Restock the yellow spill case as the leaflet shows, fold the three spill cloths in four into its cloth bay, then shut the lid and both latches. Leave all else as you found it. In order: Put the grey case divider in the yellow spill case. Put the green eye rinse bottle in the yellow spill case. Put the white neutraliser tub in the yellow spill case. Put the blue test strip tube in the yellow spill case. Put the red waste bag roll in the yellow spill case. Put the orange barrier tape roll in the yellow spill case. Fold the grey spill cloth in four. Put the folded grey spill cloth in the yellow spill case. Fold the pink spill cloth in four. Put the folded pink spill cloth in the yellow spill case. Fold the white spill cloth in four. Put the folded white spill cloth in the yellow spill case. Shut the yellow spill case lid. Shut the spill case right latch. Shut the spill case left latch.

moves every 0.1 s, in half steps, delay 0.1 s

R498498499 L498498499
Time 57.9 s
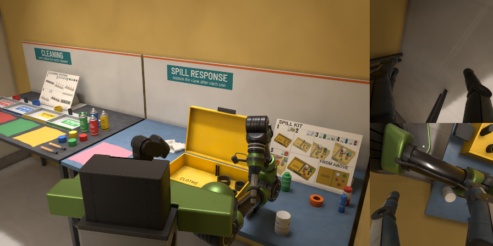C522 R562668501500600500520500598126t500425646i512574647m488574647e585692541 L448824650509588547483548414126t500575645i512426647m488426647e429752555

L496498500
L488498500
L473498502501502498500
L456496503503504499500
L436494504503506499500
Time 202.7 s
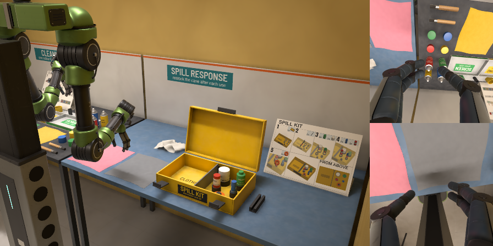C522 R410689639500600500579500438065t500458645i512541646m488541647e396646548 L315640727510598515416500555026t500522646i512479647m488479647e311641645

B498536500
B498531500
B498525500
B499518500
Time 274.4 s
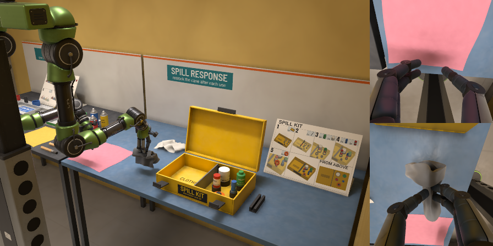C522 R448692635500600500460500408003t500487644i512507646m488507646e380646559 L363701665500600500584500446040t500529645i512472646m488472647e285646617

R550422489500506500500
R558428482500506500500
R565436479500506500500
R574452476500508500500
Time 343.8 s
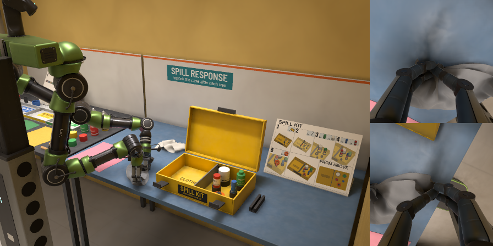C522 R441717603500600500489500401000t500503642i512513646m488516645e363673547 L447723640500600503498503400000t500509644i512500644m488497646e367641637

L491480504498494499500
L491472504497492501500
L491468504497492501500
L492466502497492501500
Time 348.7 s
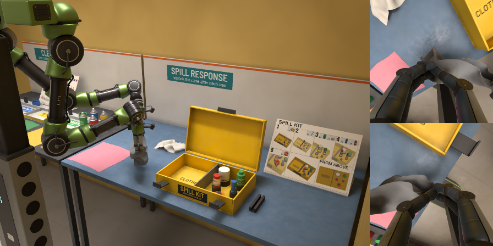C522 R446675609506600506506506400000t500503642i512513646m488515645e369640550 L441671647506600506530504405000t500508644i512500644m488497646e350623636

R525458532510474492500 L473462528509464489500
R525458532510476492500 L473464528509464489500
R525456532509474489500 L475462529507466488500
R524458534509474489500 L476462530507466488500
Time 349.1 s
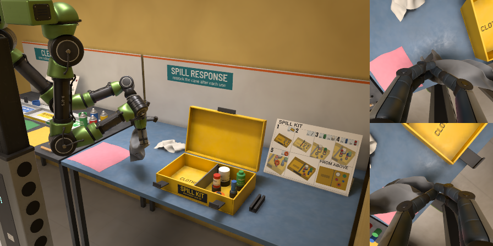C522 R451669614509599512519510402000t500503642i512513646m488515645e375641554 L438665652510599512548506412000t500508644i512500644m488497646e343628635

R524458537509474489500 L476464530507466488500
R523462543510472488500 L476466530507468488500
R522462547509472486500 L478468531509468486500
R524464553508470484500 L481470530507470485500
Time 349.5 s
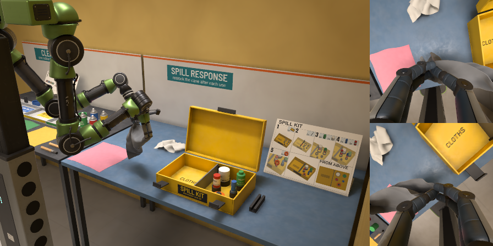C522 R455663620513597519534513407000t500503642i512513646m488515645e382642557 L435660657513597518563506422000t500508644i512500644m488497646e338631634

R523464557509470482500 L482472532507470485500
R522466559509470482500 L482472532507472485500
R522466559509470482500 L481472533507472485500
R524466560509470482500 L482472532507472485500
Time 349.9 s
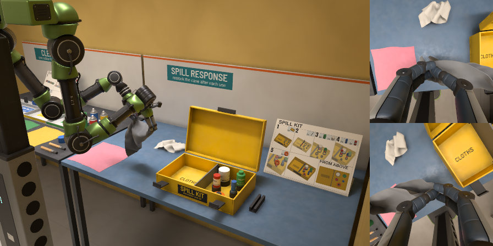C522 R459657630518595525550513414000t500503642i512512646m488515645e389642561 L432656662518595524574503433000t500508644i512500644m488497646e333633633

R524468560509470482500 L482472532508472484500
R524468560509470482500 L482472532508472484500
R522466559509470482500 L484474530506472483500
R521468553509472482500 L485474528505474484500
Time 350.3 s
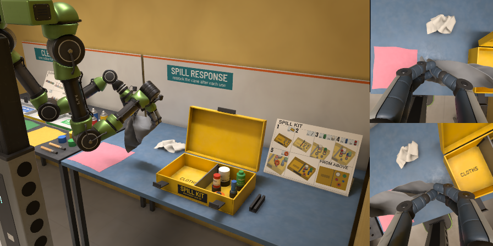C522 R463653639523592533564511424000t500503642i512512646m488515645e397642566 L430652667522593530584498445000t500508644i512500644m488497646e329635632

R518472547508476484500 L486476526506476487500
R514478537506480487500 L487482520504482490500
R509484527504486490500 L490486515504486493500
R505490515
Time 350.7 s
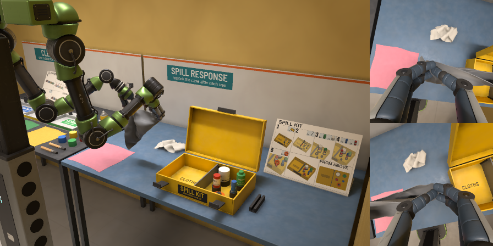C522 R466649646525589539573509433000t500504642i512512646m488515645e401641569 L429649671523591535589494455000t500508644i512500644m488497646e327636632

R500494507
hold
hold
hold
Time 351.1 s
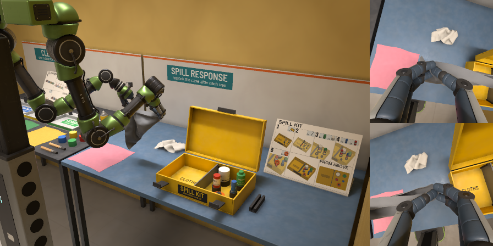C522 R467649647526588539574508434000t500504642i512512646m488515645e402641570 L429648671523590536590494456000t500508644i512500644m488497646e327636632

hold
hold
R496498500
hold
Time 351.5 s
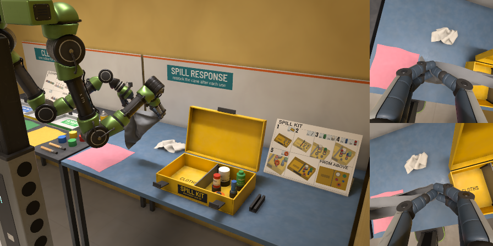C522 R466649647526588539574508434000t500504642i512512646m488515645e402641570 L429649671523590536590494456000t500508644i512500644m488497646e327636632

hold
R497498501500502500500 L497498501
R499498502501504503500 L498498503500502500500
R501498506501508503500 L501500506500504500500
R504498509501512506500 L504500509502506501500
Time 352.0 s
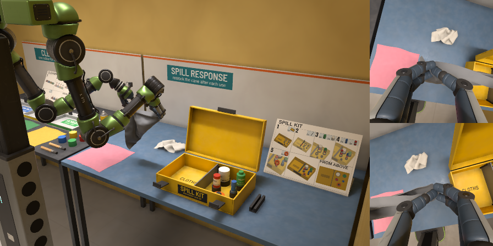C522 R466649647525588539574509433000t500504642i512512646m488515645e402641570 L429649671524590536590494456000t500508644i512500644m488497646e327636632

R508500514503518507500 L508500514503508502500
R510500518504522509500 L509498520505510503500
R511500521504528512500 L509498523504512505500
R511500524506532513500 L511500524504514505500
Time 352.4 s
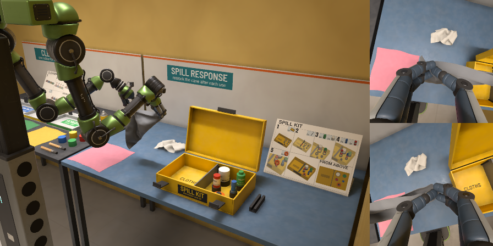C522 R468649649525589538567512426000t500503642i512512646m488515645e403641571 L430649674524590536588496452000t500508644i512500644m488497646e329635633

R513500525506534513500 L511500524504516505500
R515500526506534513500 L512500526506516506500
R515498526506534513500 L512500526506516506500
R515500526505534515500 L512500526506516506500
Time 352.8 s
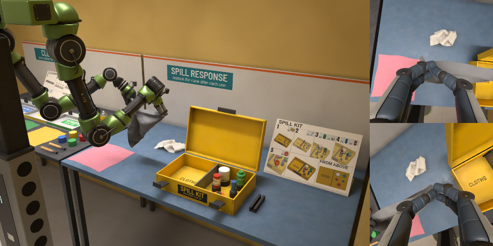C522 R471649653525590536551519416000t500503642i512512646m488515645e404640572 L433649678524590536583500445000t500508644i512500644m488497646e332633636

R515500526505534515500 L515500526507514504500
R516500524505534515500 L513500525507514504500
R515500526506534513500 L513500527507514504500
R515500526506534513500 L512500526506516506500
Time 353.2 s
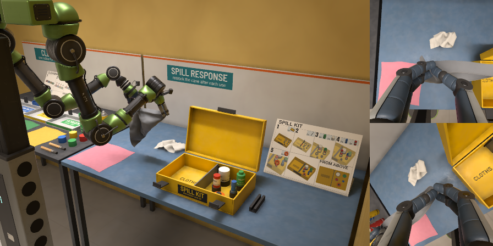C522 R473650657524591533533524409000t500503642i512512646m488515645e405640574 L435649682524589538579504439000t500508644i512500644m488497646e335632639

R515498526506536513500 L512500526506516506500
R515498526506536513500 L513500525504516505500
R515498526505534515500 L512500526504516505500
R515500526505534515500 L513500527507516504500
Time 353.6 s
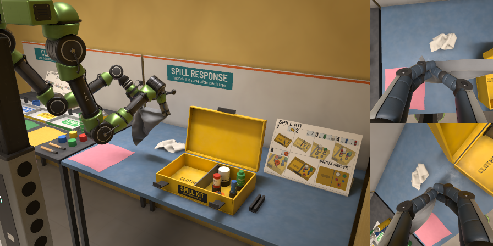C522 R476650661523592531514529405000t500503642i512513646m488515645e406639576 L438650686525589538573509432000t500508644i512500645m488497646e339629641

R516498524506534513500 L513500527507516504500
R516500524506534513500 L513500525506516506500
R514502523506534513500 L511500524506514506500
R512504522504532512500 L508504521504514505500
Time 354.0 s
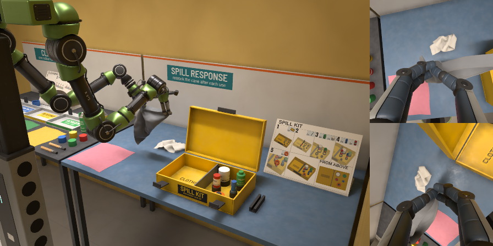C522 R479650665521593530494532405000t500503642i512513646m488515645e408638579 L440650690526589539567513427000t500508644i512500645m488497646e342627644

R508508514504530512500 L505508515504514505500
R504512509503526511500 L501512510501512506500
L498512503
R497506501500510504500
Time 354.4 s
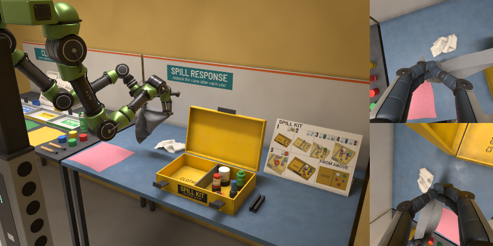C522 R481652668519594528477532408000t500503642i512513646m488515645e408638580 L441652693526589538561516422000t500508644i512500645m488497646e343625646

hold
hold
hold
hold
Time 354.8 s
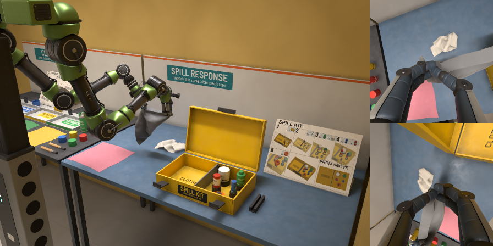C522 R481652668518594528474532409000t500503642i512513646m488515645e408638580 L441652693525589538560516422000t500508644i512500645m488497646e344625646

hold
hold
hold
R496496495 L498494496501498498500
R495494492 L498488492499494497500
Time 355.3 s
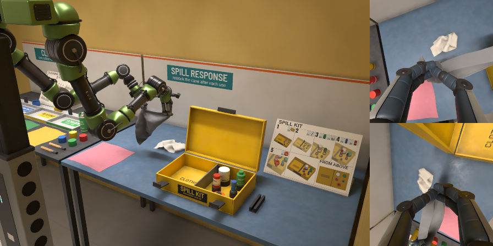C522 R481652668518594528474532409000t500503642i512513646m488515645e408638580 L442652693525589538560516422000t500508644i512500645m488497646e344625646

R491492487 L498480485497488493500
R488490481500498500500 L498470477496482491500
R484486476 L498460470494476487500
R485484472 L499452464493472484500
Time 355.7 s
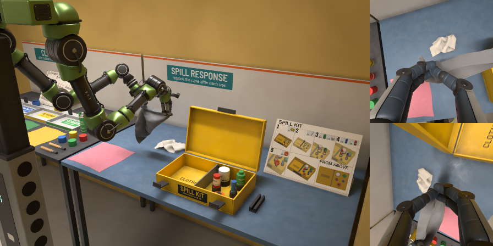C522 R480651665518594528475532409000t500503642i512513646m488515645e407638579 L442649690526588539567512427000t500508644i512500645m488497646e343626644

R481482469498496499500 L498448461495470482500
R483482468 L500446460493468481500
R483482468499496497500 L498446461493468481500
R483482468 L500446460493468481500
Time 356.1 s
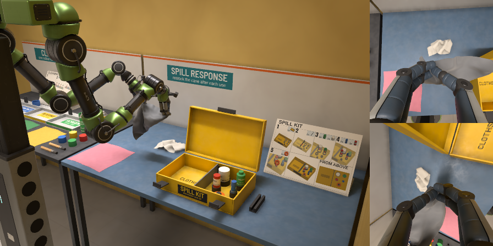C522 R477649661518594528476532408000t500503642i512513646m488515645e405639576 L442641684528587540579503439000t500508644i512500645m488497646e341628641

R483482468 L501446461493468481500
R483482468500496500500 L500446460493466481500
R483482468 L500446460493466481500
R483482468498496499500 L500446460493466481500
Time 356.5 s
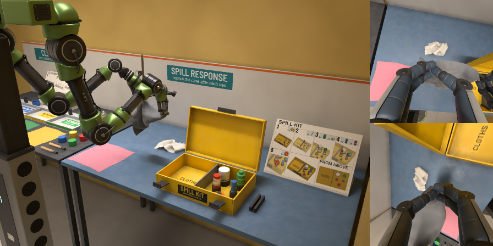C522 R475646656518594528478532408000t500503642i512513646m488515645e403640574 L443633678529586541588493454000t500508644i512500645m488497646e341629637

R483482468 L500446460495468482500
R481482469499496497500 L501446461495468482500
R483482470 L499450464493470484500
R484484473 L499454468493472484500
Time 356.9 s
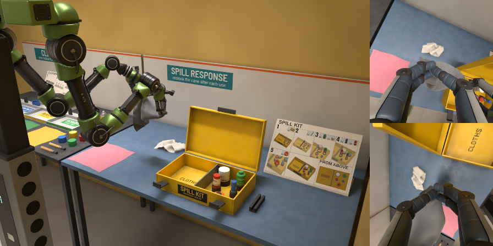C522 R473644651519594528480532407000t500503642i512513646m488515645e401641571 L443625672529585544594483470000t500508644i512500645m488497646e342629633

R488488478500498500500 L497464475495478490500
R491492485 L497474482496484491500
R494494491 L497484489
hold
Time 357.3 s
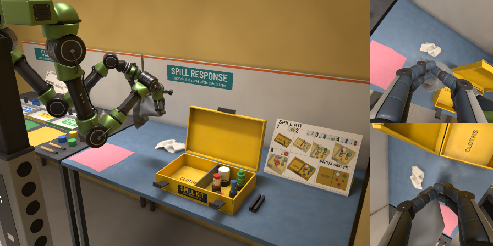C522 R472643648518594528481532407000t500503642i512513646m488515645e400641570 L443620669530585544595477480000t500507644i512500645m488497646e343629632

L497496498
hold
hold
hold
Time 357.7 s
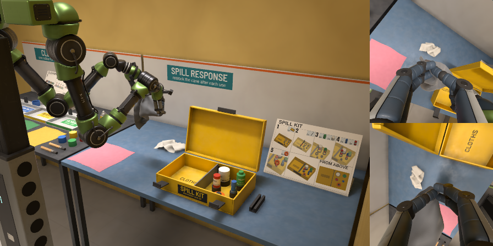C522 R472642648518594528481532407000t500503642i512513646m488515645e400641570 L443620669530584545595477481000t500507644i512500645m488497646e343629631

hold
hold
L496498500
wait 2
Rt500513492i500486494
Rt500500498i500494497m500496498
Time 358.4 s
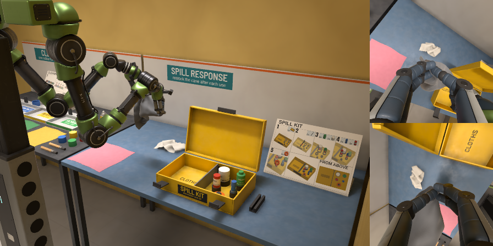C522 R472642648518594528481532407000t500503642i512513646m488515645e400641570 L443620669530584545595477481000t500507644i512500645m488497646e343629631

Rt500480503i500507500m500505501
Rt500471503i500513500m500511501
Rt500469504i500515501m500512502
Rt500482501i500510501
Rt500493500
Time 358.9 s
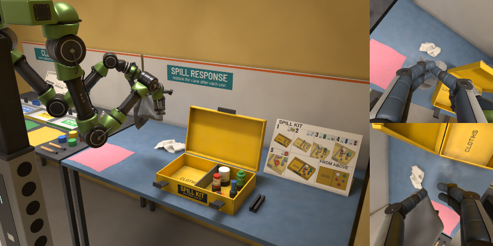C522 R472642648518594528481532407032t500475645i512524646m488524646e400641570 L443620669530584545595477481000t500507644i512500645m488497646e343629631

hold
Rt500501500
hold
hold
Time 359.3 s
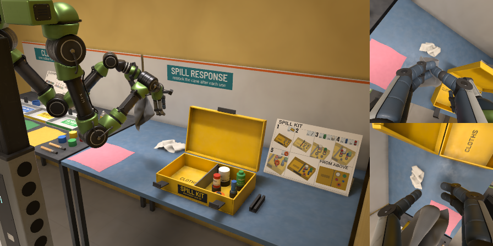C522 R472642648518594528481532407037t500472645i512526646m488526647e400641570 L443620669530584545595477481000t500507644i512500645m488497646e343629631

R499500494
R501502487498498499500
R506508471498496499500
R512512455496492500500
